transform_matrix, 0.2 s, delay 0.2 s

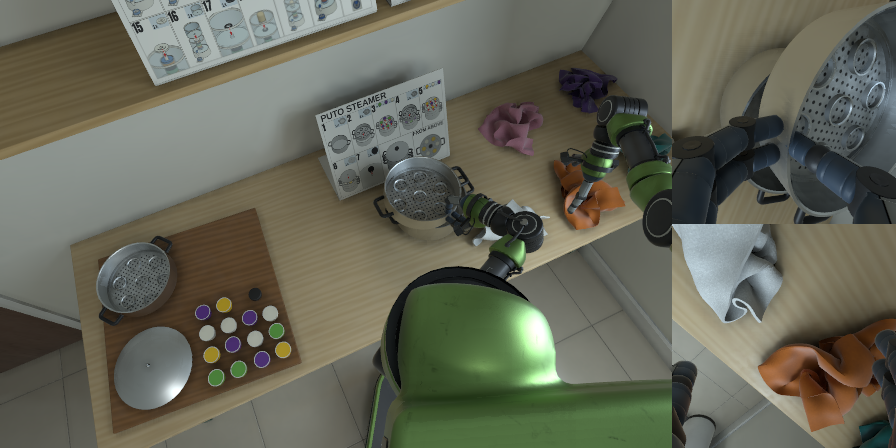R 695 -173 180, 7 1 -100, 100 0 7, 126, tips 0 -75 146, 12 74 147, -12 74 147. L 545 145 173, 30 40 -87, 52 69 50, 1, tips 0 9 143, 12 -9 144, -12 -9 145. Base. Camera 13 306 1131, 41 13 -90, 21 -98 -5
right matrix: 0.000 0.998 0.069 0.695 1.000 0.000 0.006 -0.173 0.006 0.069 -0.998 0.180; gripper: 0.126; thumb: 0.000 -0.075 0.146; index: 0.012 0.074 0.147; middle: -0.012 0.074 0.147
left matrix: -0.800 0.521 0.298 0.545 0.600 0.693 0.399 0.145 0.001 0.498 -0.867 0.173; gripper: 0.001; thumb: 0.000 0.009 0.143; index: 0.012 -0.009 0.144; middle: -0.012 -0.009 0.145
base: 0.000 0.000 0.000

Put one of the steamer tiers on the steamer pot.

right matrix: 0.000 0.998 0.069 0.695 1.000 0.000 0.005 -0.173 0.005 0.069 -0.998 0.181
left matrix: -0.808 0.501 0.310 0.565 0.589 0.695 0.412 0.117 -0.009 0.516 -0.857 0.166; gripper: 0.000; thumb: 0.000 -0.013 0.129; index: 0.012 0.008 0.136; middle: -0.012 0.009 0.136
